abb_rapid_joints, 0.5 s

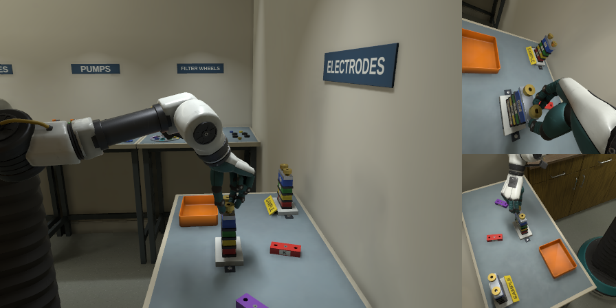R joints 20 56 77 71 -70 -30, 478 -555 140, 0 0 -100, 95 30 0, 26, tips 15 26 124, 24 68 126, 7 67 125, -10 43 56, -22 42 50. Torso joints 441. Base. Camera 110 -1108 432, 54 80 -26, 83 -56 0
MoveAbsJ [19.8,56.2,76.9,70.8,-69.7,-29.9], vmax, fine, tool0;
g_MoveTo 26.3;
Set_thumb [15.5,26.2,124.3];
Set_index [24.1,67.7,125.9];
Set_middle [6.7,67.4,125.4];
Set_ring [-10.0,43.0,55.7];
Set_little [-21.9,41.8,50.5];
Set_torso [440.7];
Set_base [0.0,0.0,0.0];

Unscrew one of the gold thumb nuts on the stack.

MoveAbsJ [12.0,49.6,91.1,30.5,-70.8,32.8], vmax, fine, tool0;
g_MoveTo 27.6;
Set_thumb [15.5,25.7,124.3];
Set_index [24.1,68.9,125.9];
Set_middle [6.7,67.8,125.4];
Set_ring [-9.9,41.3,62.7];
Set_little [-21.5,40.3,55.2];
Set_base [-0.1,0.1,0.0];
